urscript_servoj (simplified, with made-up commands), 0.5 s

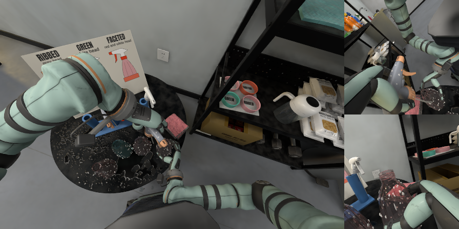R joints 34 30 -72 113 90 107 -51, 438 -61 68, 72 48 -50, 56 -83 1, 65, tips 14 4 105, 18 80 106, 3 82 105. L joints 80 38 -38 122 112 -103 20, 449 -12 293, -1 0 -100, 18 98 0, 26, tips 13 -18 105, 19 -57 105, 4 -58 105. Torso joints 11. Base. Head -12 34. Camera 334 -18 635, 41 -17 -90, -17 -98 10
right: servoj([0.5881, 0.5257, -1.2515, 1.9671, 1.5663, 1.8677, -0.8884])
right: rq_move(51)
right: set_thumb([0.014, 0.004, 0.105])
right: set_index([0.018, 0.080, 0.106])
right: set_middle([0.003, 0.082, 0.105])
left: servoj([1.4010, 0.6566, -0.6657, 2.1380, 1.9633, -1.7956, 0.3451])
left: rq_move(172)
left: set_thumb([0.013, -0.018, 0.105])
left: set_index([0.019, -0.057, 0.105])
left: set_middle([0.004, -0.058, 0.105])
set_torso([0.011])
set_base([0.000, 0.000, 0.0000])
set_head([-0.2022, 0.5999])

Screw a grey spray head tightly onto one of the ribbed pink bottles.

right: servoj([0.5886, 0.5261, -1.2531, 1.9640, 1.5682, 1.8661, -0.8839])
right: rq_move(96)
right: set_thumb([0.014, 0.031, 0.101])
right: set_index([0.018, 0.063, 0.106])
right: set_middle([0.004, 0.071, 0.105])
left: servoj([1.4524, 0.5308, -0.7417, 2.0856, 1.8279, -1.7755, 0.4461])
left: rq_move(218)
left: set_thumb([0.015, -0.045, 0.095])
left: set_index([0.017, -0.040, 0.099])
left: set_middle([0.004, -0.047, 0.101])
set_base([0.000, 0.000, -0.0001])
